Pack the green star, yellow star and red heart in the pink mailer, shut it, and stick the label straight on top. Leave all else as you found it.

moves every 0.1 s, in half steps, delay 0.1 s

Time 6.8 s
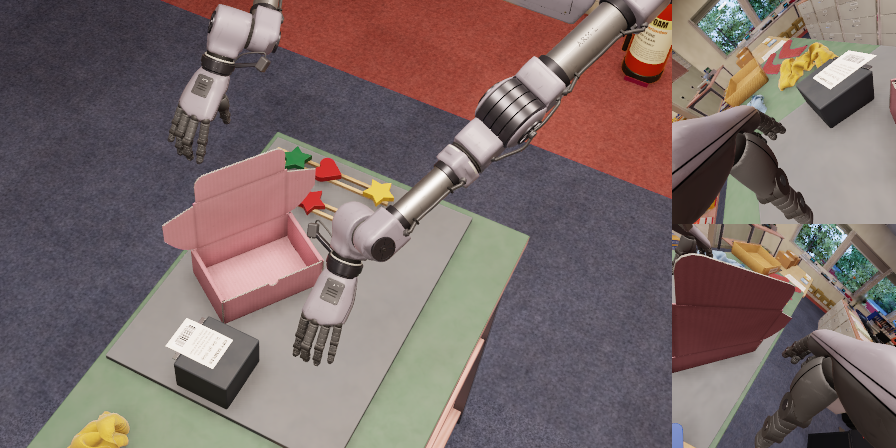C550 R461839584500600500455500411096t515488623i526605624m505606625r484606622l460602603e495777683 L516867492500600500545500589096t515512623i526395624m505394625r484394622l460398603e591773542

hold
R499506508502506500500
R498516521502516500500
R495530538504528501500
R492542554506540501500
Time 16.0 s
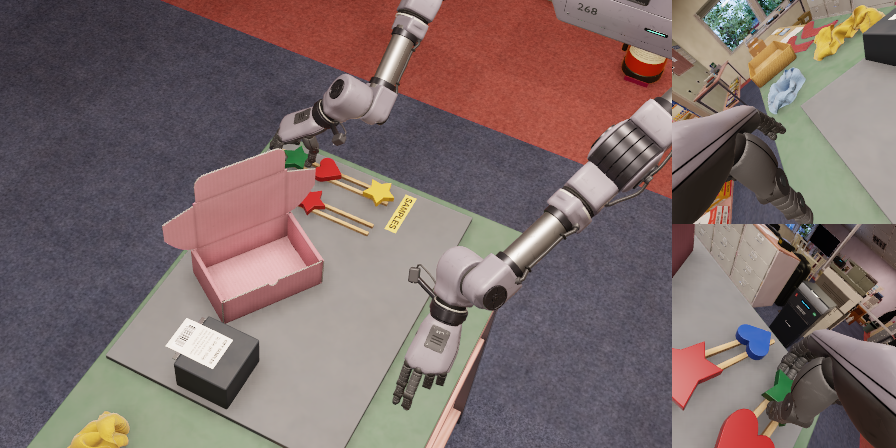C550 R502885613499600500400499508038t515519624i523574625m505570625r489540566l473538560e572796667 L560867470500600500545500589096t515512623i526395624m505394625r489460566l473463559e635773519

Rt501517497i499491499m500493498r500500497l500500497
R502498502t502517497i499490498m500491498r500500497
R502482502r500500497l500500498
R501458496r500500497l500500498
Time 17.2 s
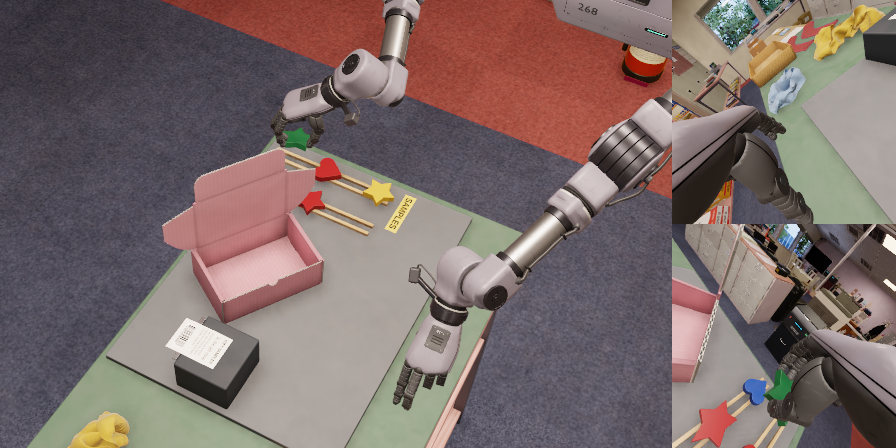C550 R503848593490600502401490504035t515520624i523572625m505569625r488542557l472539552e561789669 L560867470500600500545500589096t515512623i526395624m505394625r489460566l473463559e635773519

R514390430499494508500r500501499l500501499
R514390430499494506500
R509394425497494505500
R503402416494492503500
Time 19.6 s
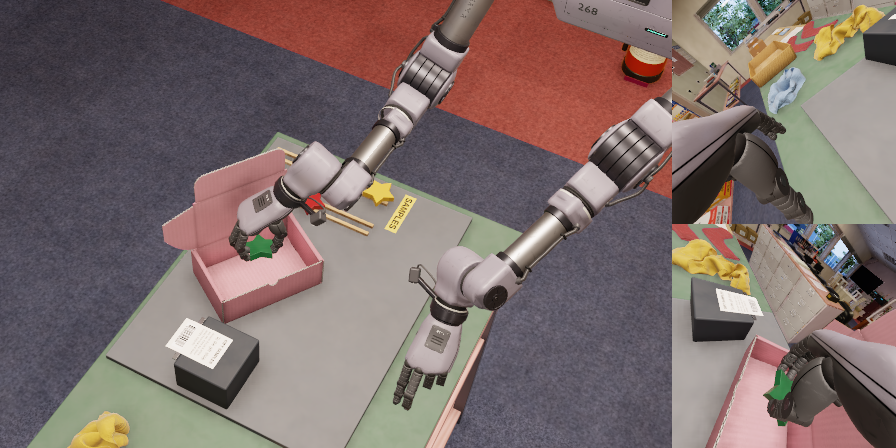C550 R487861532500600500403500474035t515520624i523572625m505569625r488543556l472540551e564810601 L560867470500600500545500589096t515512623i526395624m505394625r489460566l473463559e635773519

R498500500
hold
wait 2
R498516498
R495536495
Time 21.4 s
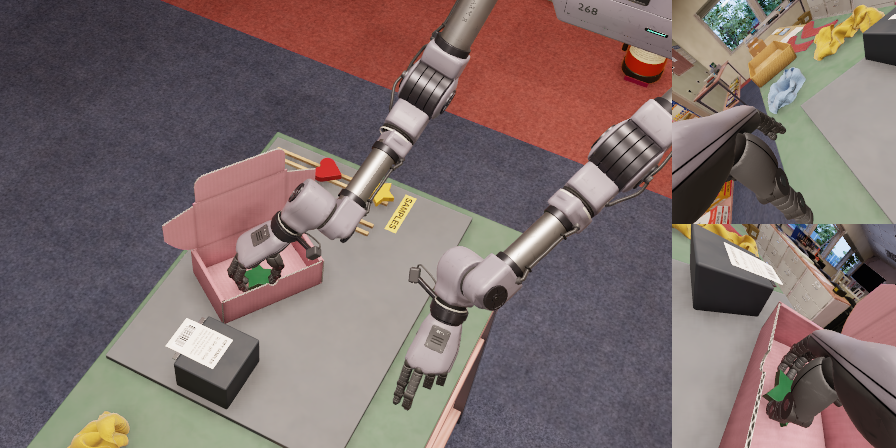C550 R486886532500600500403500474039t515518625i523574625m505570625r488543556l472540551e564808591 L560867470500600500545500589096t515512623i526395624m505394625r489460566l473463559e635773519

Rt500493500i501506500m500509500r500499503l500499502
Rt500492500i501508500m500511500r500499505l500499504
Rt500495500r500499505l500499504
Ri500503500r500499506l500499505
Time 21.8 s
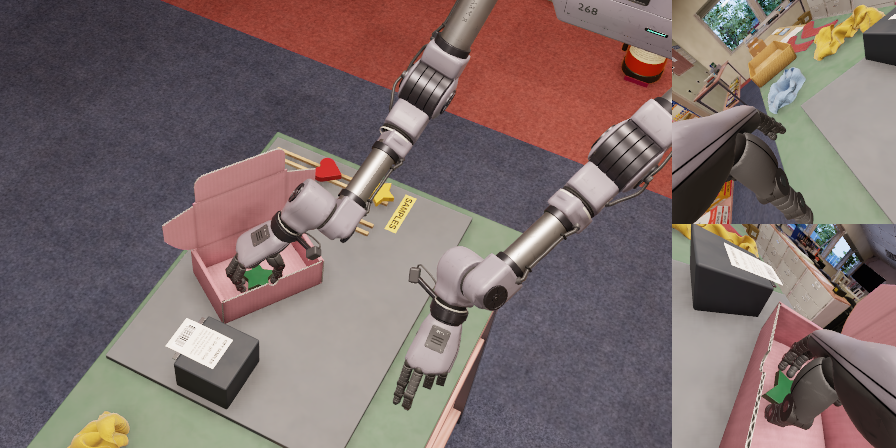C550 R486885532500600500403500474052t516513625i523580625m505579625r488542558l472539553e564808591 L560867470500600500545500589096t515512623i526395624m505394625r489460566l473463559e635773519

Rt499500500r500499505l500499504
Rr500499504l500499504
Rl500499502
hold
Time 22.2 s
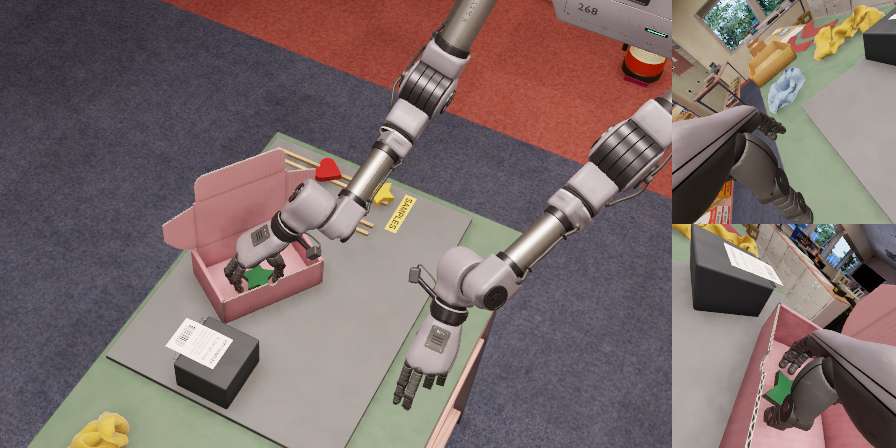C550 R486885532500600500403500474057t515511625i524583625m505582625r489540565l473538559e564808591 L560867470500600500545500589096t515512623i526395624m505394625r489460566l473463559e635773519

hold
R500484500
R500466500
R500442500
R500424500
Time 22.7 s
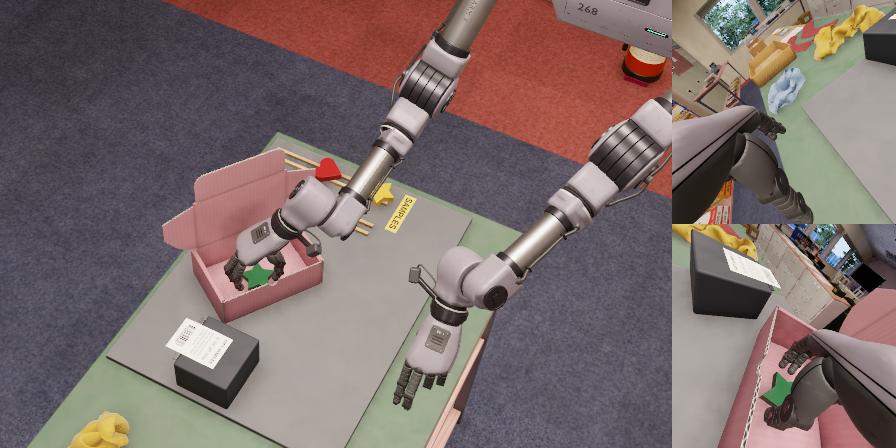C550 R486882532500600500403500474057t515511625i524583625m505582625r489540566l473538559e564808593 L560867470500600500545500589096t515512623i526395624m505394625r489460566l473463559e635773519

R504408501
R513404506500498502500
R548430520501496506500
R588462537504492509500
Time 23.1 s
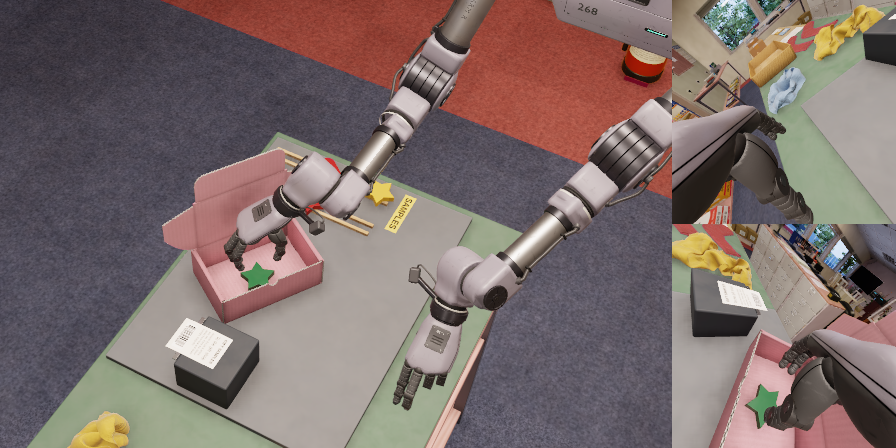C550 R487865532499600499403499474057t515511625i524583625m505582625r489540566l473538559e565810600 L560867470500600500545500589096t515512623i526395624m505394625r489460566l473463559e636773519

R613494551503492508500
R616504556501492508500t500498500i500502500m500502500
R609512562499492504500
R608516568498492502500m500502500
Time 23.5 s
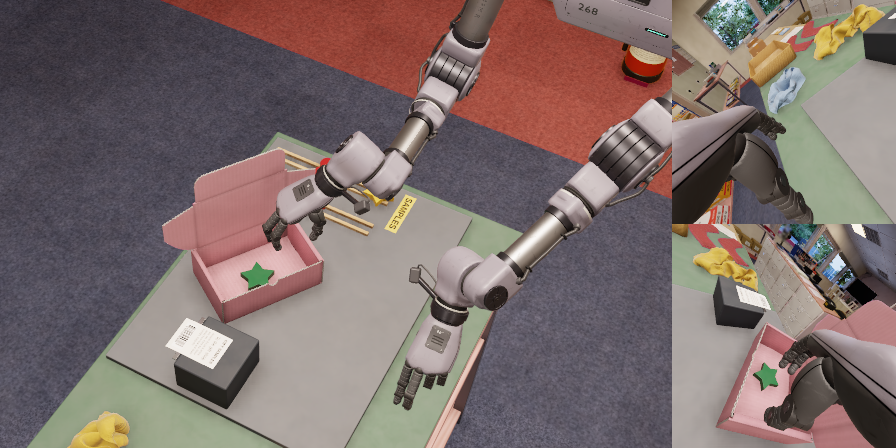C550 R507860541493600501405494469057t515511625i524583625m505583625r489540566l473538559e581816614 L560867470500600500545500589096t515512623i526395624m505394625r489460566l473463559e636773519

R601520577500494500500
R594520582500494500500
R586524590502496498500
R577528598501496496500
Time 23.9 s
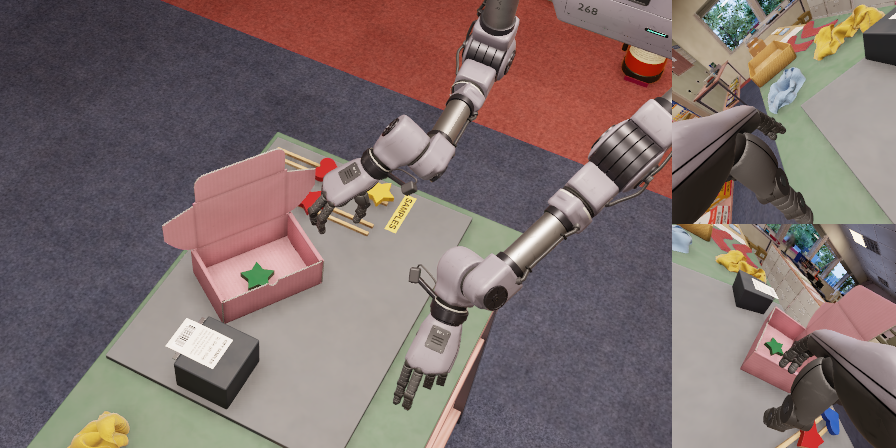C550 R527863555492600500407492465060t515509625i524585625m505585625r489540566l473538559e601816631 L560867470500600500545500589096t515512623i526395624m505394625r489460566l473463559e636773519

R565530602501496494500
R558530605501494492500
R547526599501494492500
R537522589501496492500
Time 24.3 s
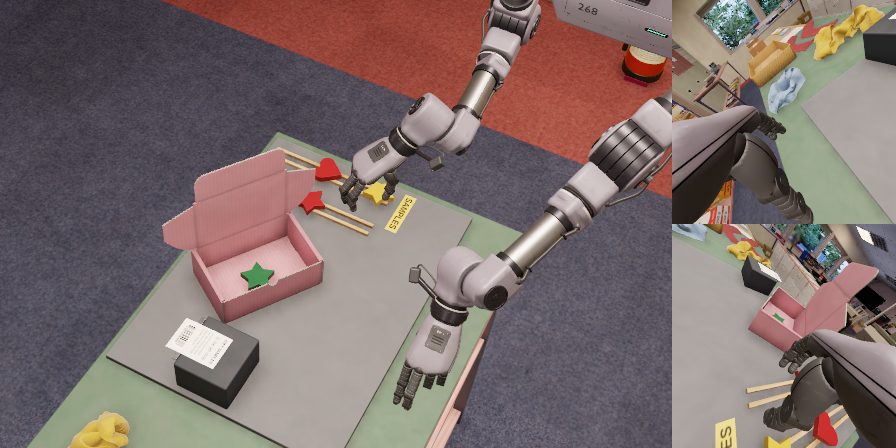C550 R542869576495600500408496462060t515509625i524585625m505585625r489540566l473538559e613808651 L560867470500600500545500589096t515512623i526395624m505394625r489460566l473463559e636773519

R525516569499498494500
R517512548499498496500
R509506525
hold
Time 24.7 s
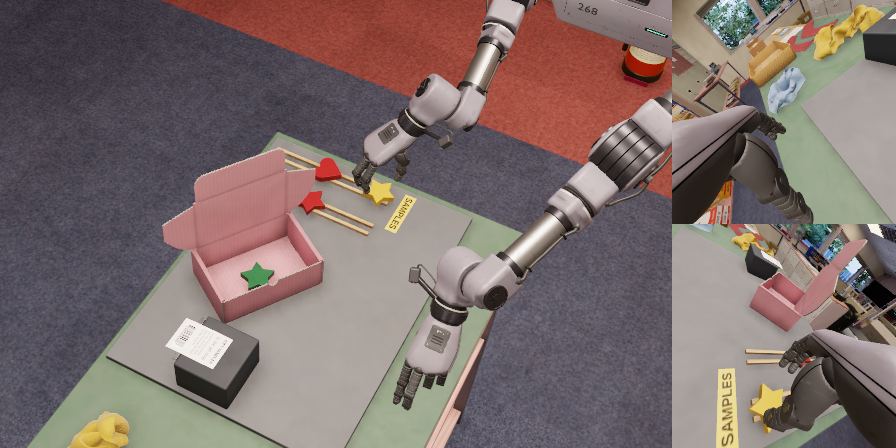C550 R549872590499600500409499459060t515509625i524585625m505585625r489540566l473538559e614799665 L560867470500600500545500589096t515512623i526395624m505394625r489460566l473463559e636773519

hold
hold
R500516500
R500532500t500501500i500498500m500498500
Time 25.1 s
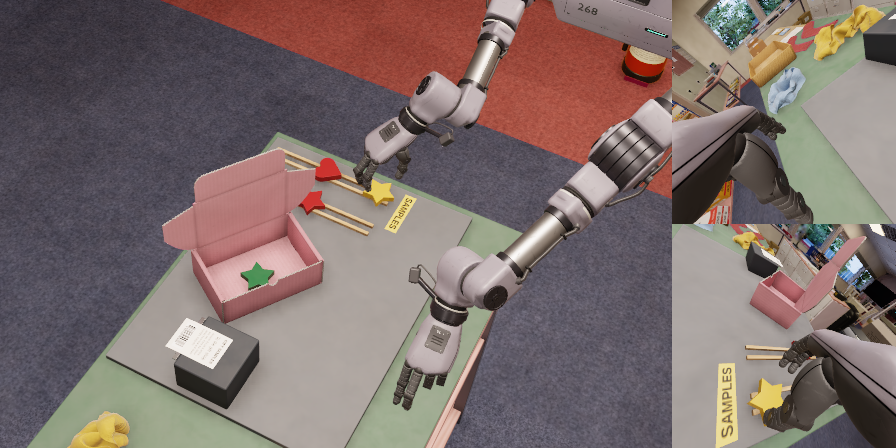C550 R549873592500600500409500459060t515509625i524585625m505585625r489540566l473538559e614798666 L560867470500600500545500589096t515512623i526395624m505394625r489460566l473463559e636773519

R502544500t500505500i500495500m500495500
R502546500t500504500i500498500m500498500
R500544500t501500500
R500534500t500502500i500497500m500497500
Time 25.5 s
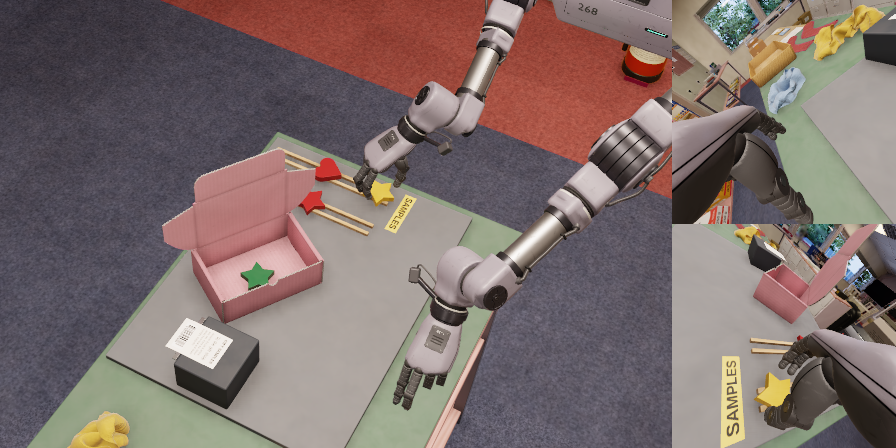C550 R549881592500600500409500459054t515512625i524581625m505581625r489540566l473538559e614800664 L560867470500600500545500589096t515512623i526395624m505394625r489460566l473463559e635773519

R500518500t500504500i500495500m500495500
R500508500
Rt500504500i500495500m500495500
Rt500504500i500495500m500495500
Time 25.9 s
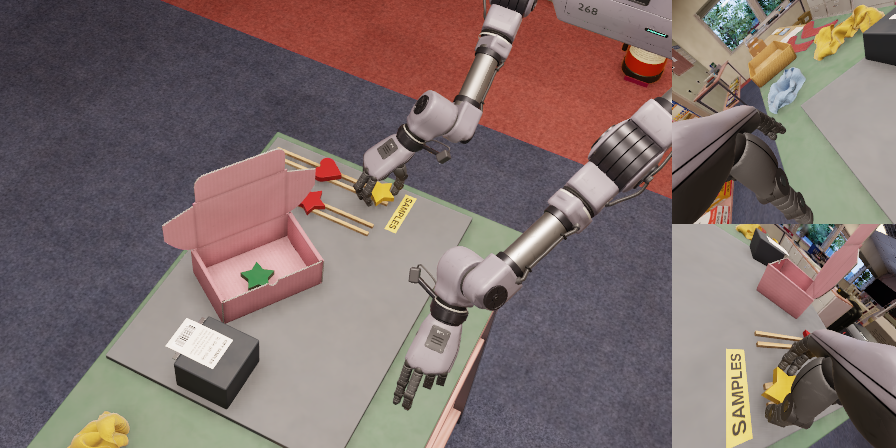C550 R549885591500600500409500459048t515515625i523578625m505578625r489540566l473538559e613802662 L560867470500600500545500589096t515512623i526395624m505394625r489460566l473463559e635773519

Rt500504500i499495500m500495500
Rt500505500i499495500m500495500
Rt500505500i499495500m500495500
Rt500501500i500499500m500499500
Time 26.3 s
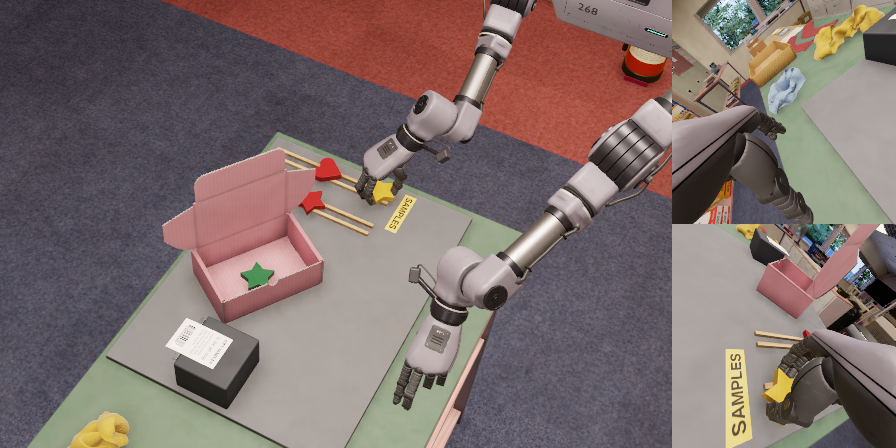C550 R549885591500600500409500459040t515517625i523572626m505572625r489540566l473538559e613802662 L560867470500600500545500589096t515512623i526395624m505394625r489460566l473463559e635773519

Rt501508499i500497499m500497499
Rt502515497i500494498m500494498r500500497l500500497
Rt502519496i499491498m500492497
Rr500500497
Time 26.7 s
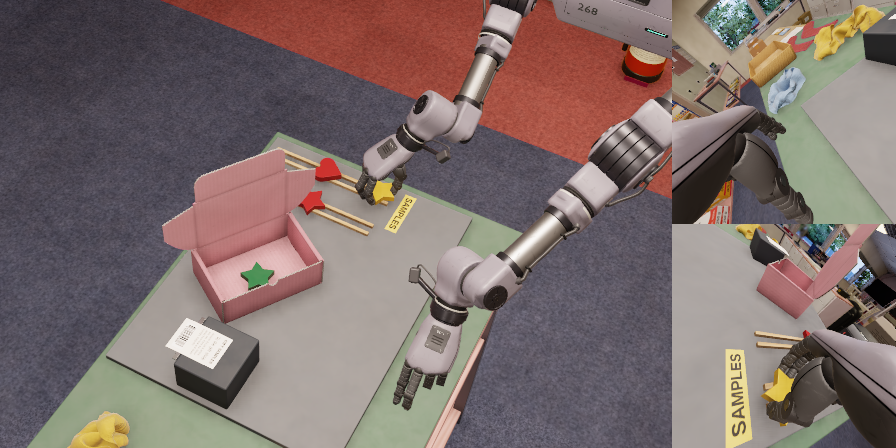C550 R549885591500600500409500459038t515519625i523571625m505572626r489540565l473538559e613802662 L560867470500600500545500589096t515512623i526395624m505394625r489460566l473463559e635773519

R500498502i499489498m500490497r500500497l500500498
R500482502l500500498
R499462496r500500497l500500498
R491444473500502500500t502518496r500501497l500501498
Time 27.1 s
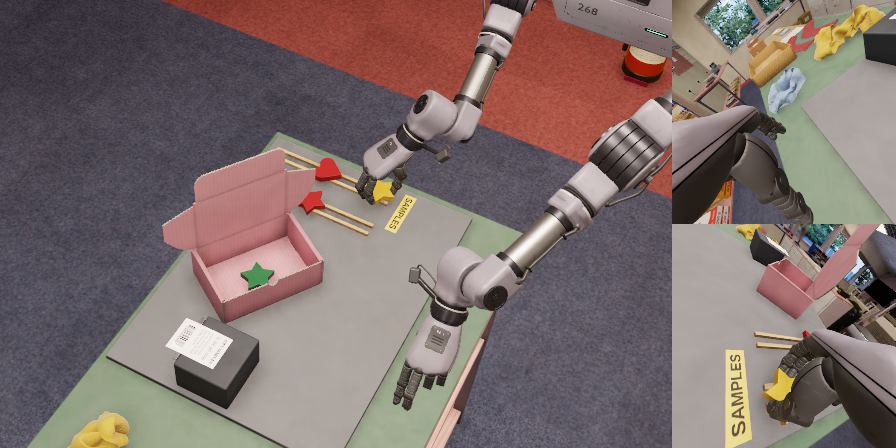C550 R549884591500600500409500459036t515520624i523571625m505571625r489540561l473538555e613801663 L560867470500600500545500589096t515512623i526395624m505394625r489460566l473463559e635773519

R481438442500504502500
R467444410499504504500m500492497r500501498l500501498
R456456392499506506500
R443460386501506506500r500501498l500501498
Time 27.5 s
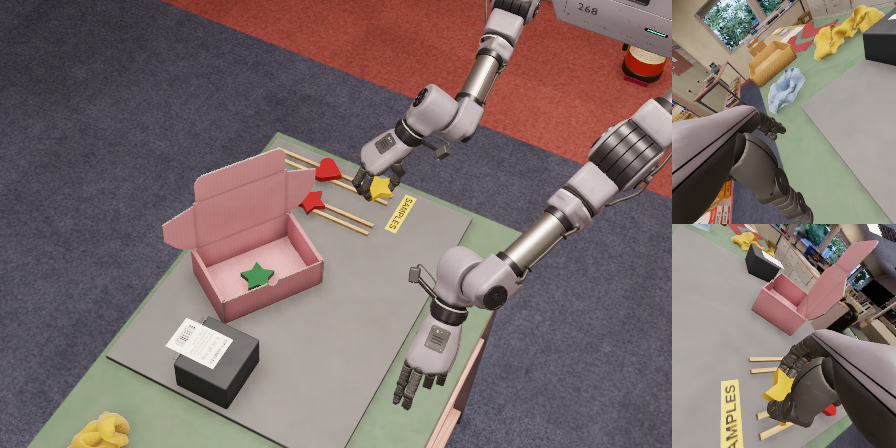C550 R545873582498600500408498461036t515519624i523570625m505570625r488541558l473539553e614805657 L560867470500600500545500589096t515512623i526395624m505394625r489460566l473463559e635773519

R435462390501506504500
R422462396501506504500
R414466406501506504500
R403470414502506502500
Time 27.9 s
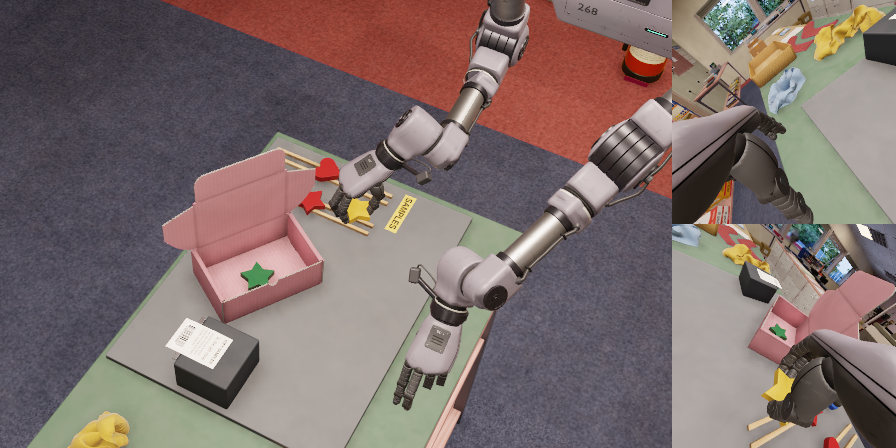C550 R532865559495600500406495465036t515519624i523570625m505570625r488542556l472540551e604815635 L560867470500600500545500589096t515512623i526395624m505394625r489460566l473463559e635773519

R396476419502506502500
R389482429500506500500
R387490437500506498500
R389498447499506496500
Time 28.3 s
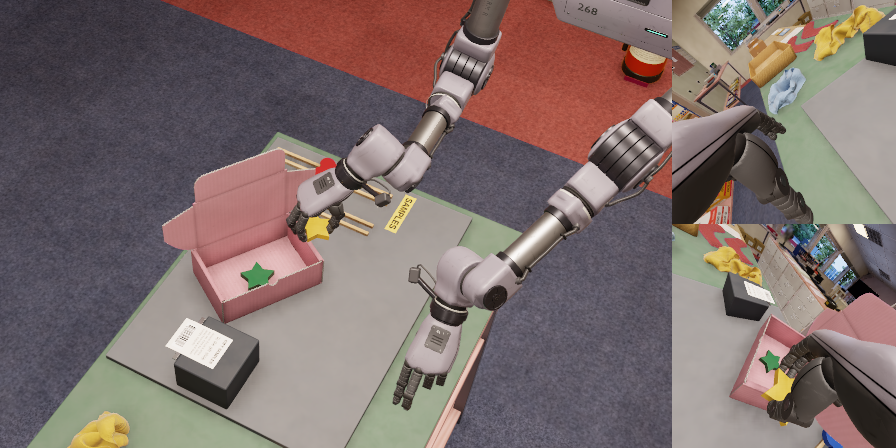C550 R511860543495600501405495469036t515519624i523570625m505570625r488542556l472540551e584817617 L560867470500600500545500589096t515512623i526395624m505394625r489460566l473463559e635773519

R394504456499508494500
R419510470497506494500
R444510482497504494500
R476508492
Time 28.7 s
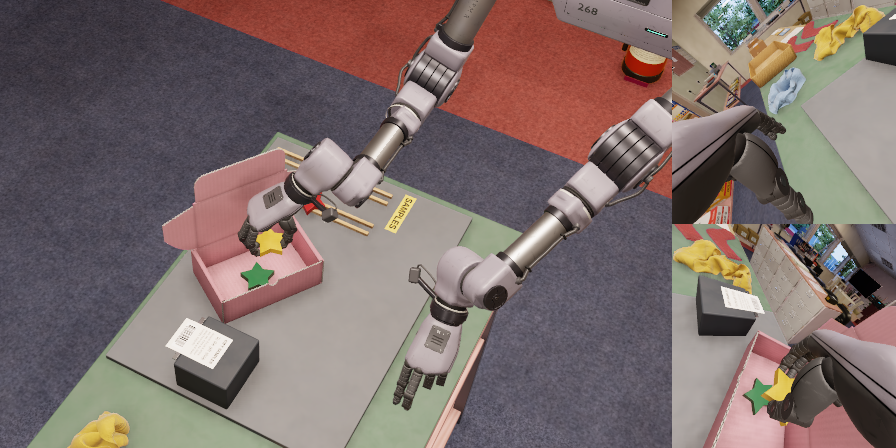C550 R490860534499600501404499473036t515519624i523570625m505570625r488542556l472540551e566811603 L560867470500600500545500589096t515512623i526395624m505394625r489460566l473463559e636773519

R491502497
hold
hold
R500514498
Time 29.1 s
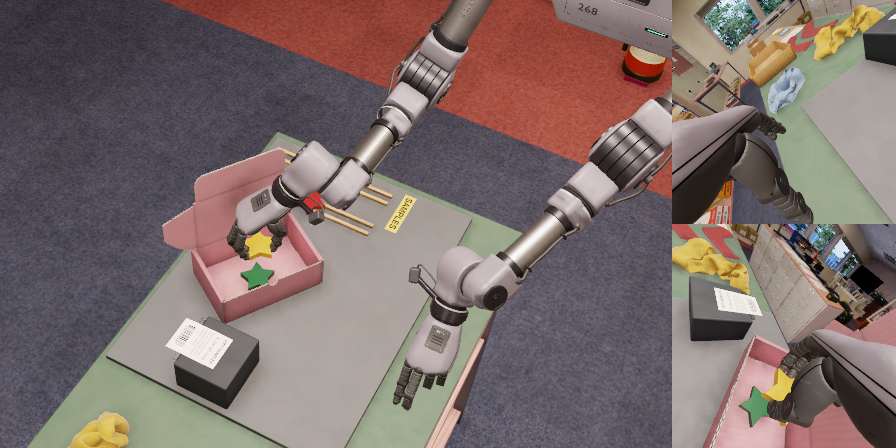C550 R487861533500600500403500474036t515519624i523570625m505570625r488542556l472540551e564810601 L560867470500600500545500589096t515512623i526395624m505394625r489460566l473463559e635773519

R499532496
R502554498
R502566498
R502570500
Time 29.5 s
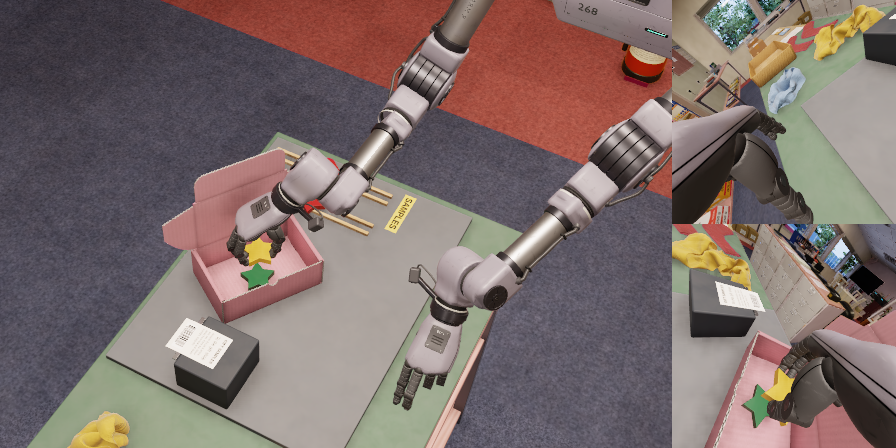C550 R486867532500600500403500474036t515519624i523570625m505570625r488542556l472540551e564810599 L560867470500600500545500589096t515512623i526395624m505394625r489460566l473463559e635773519

R500566500
R500550500
R502534500t501514497i499493498m500494498l500501500
R500516500t500505500i500497500m500498500l500501500
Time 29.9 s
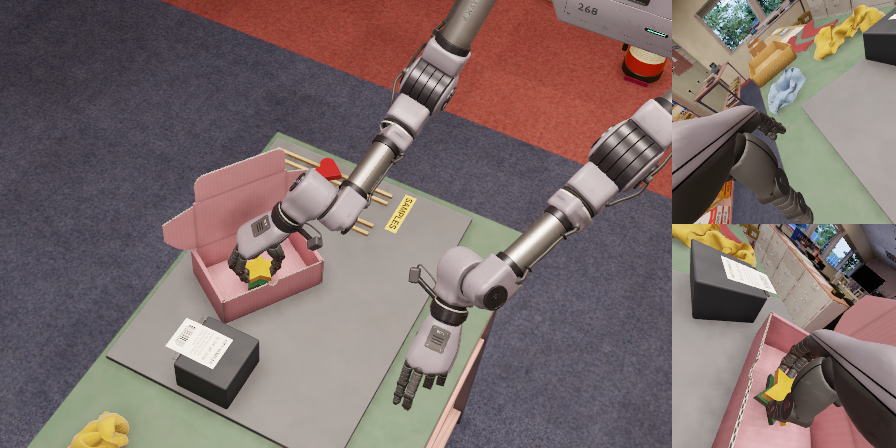C550 R486880532500600500403500474036t515519624i523570625m505570625r488542556l472540551e565809595 L560867470500600500545500589096t515512623i526395624m505394625r489460566l473463559e635773519

R500506500t500499500i500501500m500501500l500499500
Rl500499500
Ri500501500m500501500
Rt501500500i500501500m500501500
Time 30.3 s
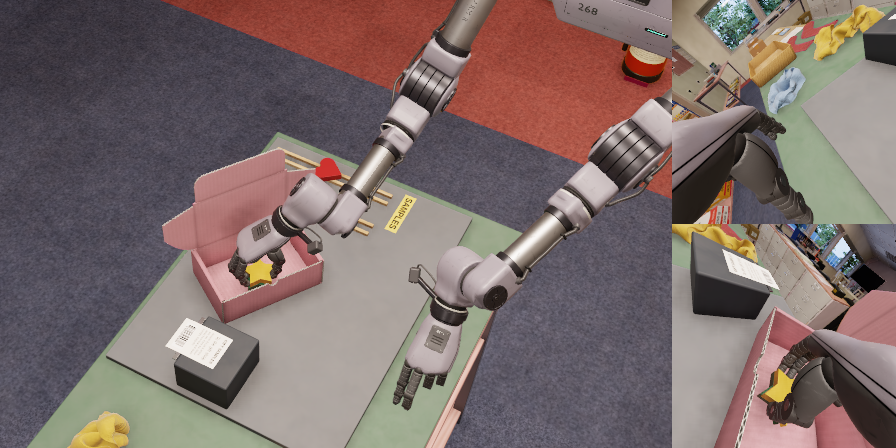C550 R486882532500600500403500474039t515517624i523572626m505571625r488542556l472539551e565809594 L560867470500600500545500589096t515512623i526395624m505394625r489460566l473463559e635773519

Rt500498500i500503500m500503500
Rt500494500i501509500m500508500r500499503l500499502
Rt500492500i501510500m500510500r500499505l500499504
Rt500495500r500499505l500499505
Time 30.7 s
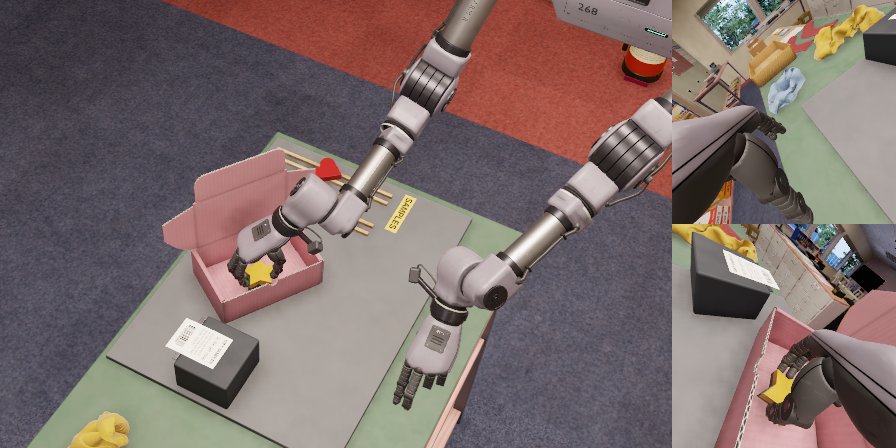C550 R487882532500600500403500474045t515515624i523576626m505575625r488542556l473539552e565809594 L560867470500600500545500589096t515512623i526395624m505394625r489460566l473463559e635773519

Rt500499500r500499506l500499505
Rr500499505l500499504
Rr500499504
hold
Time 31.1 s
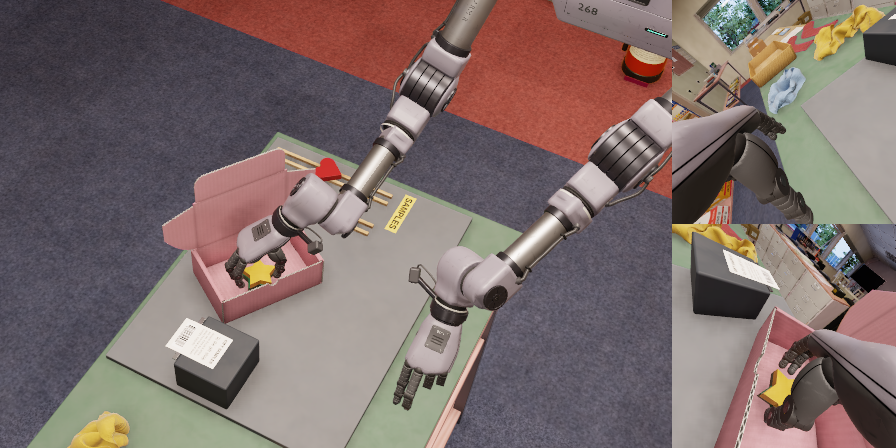C550 R487882532500600500403500474057t515511624i524583626m505583625r489540564l473537558e565809594 L560867470500600500545500589096t515512623i526395624m505394625r489460566l473463559e635773519

Rl500500501
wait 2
R500482500
R500462500
R498434500
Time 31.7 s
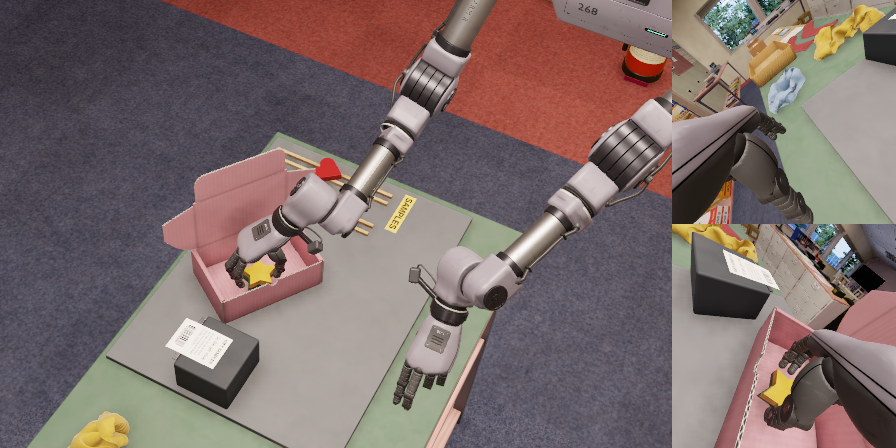C550 R487881532500600500403500474057t515511624i524583626m505583625r489540566l473537559e565809595 L560867470500600500545500589096t515512623i526395624m505394625r489460566l473463559e635773519

R504418501
R528414507500500502500
R558424518501498506500
R593460532499496508500
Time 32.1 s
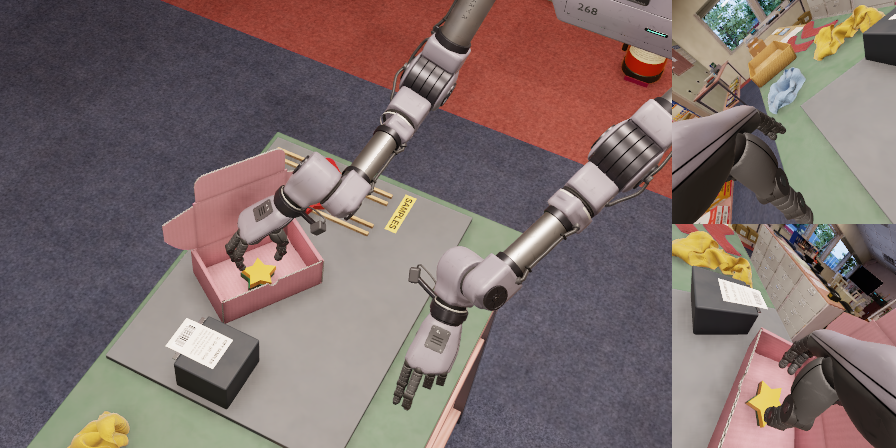C550 R488866533499600500403499474057t515511624i524583626m505583625r489540566l473537559e566811601 L560867470500600500545500589096t515512623i526395624m505394625r489460566l473463559e636773519

R617488542499496508500
R628506556499498506500
R620510568499500504500t500498500i500502500m500502500
R606514582498502502500t500495500i500505500m500505500
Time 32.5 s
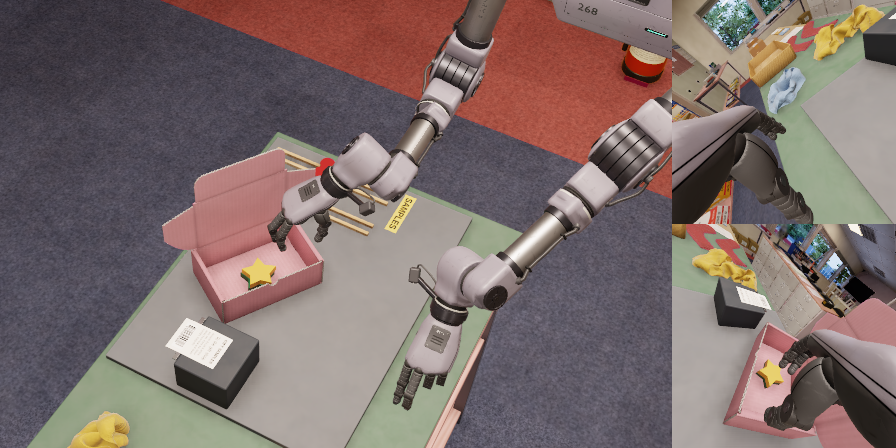C550 R510860540493600499404493472057t515511624i524583626m505583625r489540566l473537559e584817614 L560867470500600500545500589096t515512623i526395624m505394625r489460566l473463559e636773519

R596520594498502498500t500492500i501508500m500508500
R579528608t500493500
R556534618
R531538626499500496500
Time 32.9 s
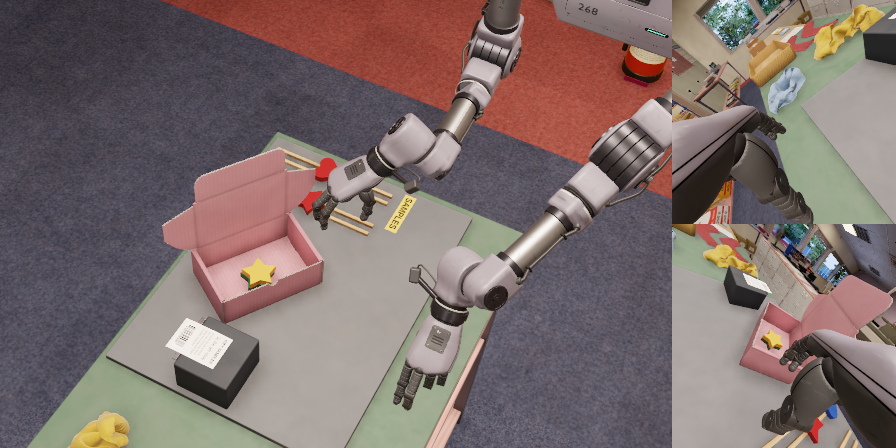C550 R529864558493600498404492473071t515504625i524590626m505590625r489540566l473537559e603815633 L560867470500600500545500589096t515512623i526395624m505394625r489460566l473463559e636773519

R508538631499498496500
R479532628501496496500
R460526625503494493500
R447516611503494493500
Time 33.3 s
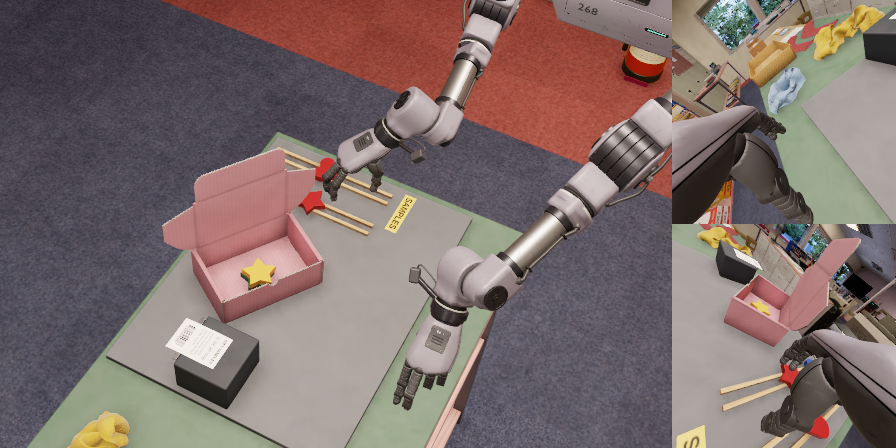C550 R532871584495600498404494472073t515502625i525591626m505591625r489540566l473537559e600805660 L560867470500600500545500589096t515512623i526395624m505394625r489460566l473463559e635773519

R442506596503496493500
R452500570503496495500
R462498548
R482498522
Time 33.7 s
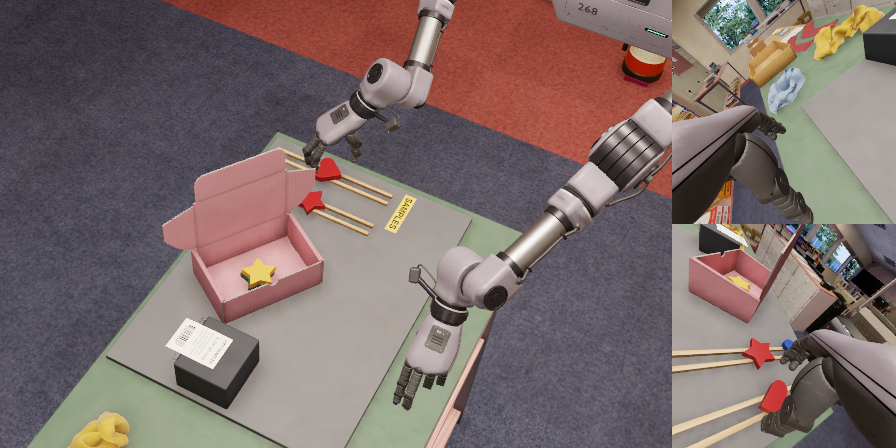C550 R522873604500600500405499468073t515502625i525591626m505591625r489540566l473537559e580788678 L560867470500600500545500589096t515512623i526395624m505394625r489460566l473463559e636773519

R493500507
hold
hold
R500516500
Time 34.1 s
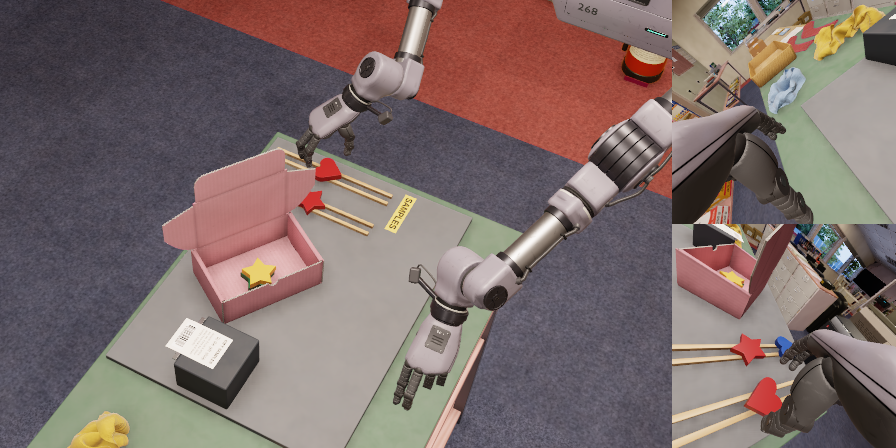C550 R520873607500600500405500468073t515502625i525591626m505591625r489540566l473537559e575785679 L560867470500600500545500589096t515512623i526395624m505394625r489460566l473463559e636773519

R500532500t500501500i500499500m500498500
R500544500t500505500i500496500m500495500
R500546500
R500542500t500504500i500496500m500495500
